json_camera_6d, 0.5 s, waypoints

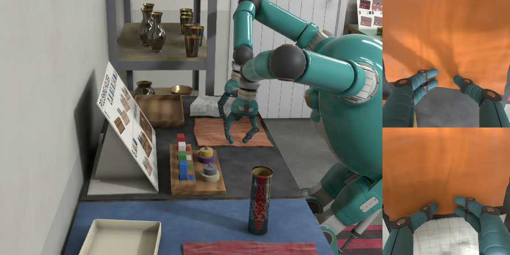R 150 -41 1775, -15 92 37, -99 -12 -10, 30, tips 0 -24 145, 12 24 146, -12 24 146. L 159 37 1590, -14 92 37, 99 11 9, 29, tips 0 22 144, 12 -24 147, -12 -24 147. Base. Camera 661, 1 -92 -38
{"right": {"position": [0.150, -0.041, 1.775], "rotation": [0.043, 0.385, -0.922, -0.988, -0.121, -0.097], "gripper": 0.030, "thumb": [0.000, -0.024, 0.145], "index": [0.012, 0.024, 0.146], "middle": [-0.012, 0.024, 0.146]}, "left": {"position": [0.159, 0.037, 1.590], "rotation": [-0.037, -0.378, 0.925, 0.990, 0.112, 0.085], "gripper": 0.029, "thumb": [0.000, 0.022, 0.144], "index": [0.012, -0.024, 0.147], "middle": [-0.012, -0.024, 0.147]}, "base": [0.000, 0.000, 0.000]}

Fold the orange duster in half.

{"right": {"position": [0.148, -0.035, 1.777], "rotation": [0.045, 0.384, -0.922, -0.988, -0.117, -0.097], "gripper": 0.033, "thumb": [0.000, -0.025, 0.146], "index": [0.012, 0.024, 0.146], "middle": [-0.012, 0.024, 0.146]}, "left": {"position": [0.156, 0.046, 1.593], "rotation": [-0.044, -0.377, 0.925, 0.989, 0.116, 0.095], "gripper": 0.035, "thumb": [0.000, 0.028, 0.147], "index": [0.012, -0.024, 0.147], "middle": [-0.012, -0.024, 0.147]}, "base": [0.000, 0.000, 0.000]}
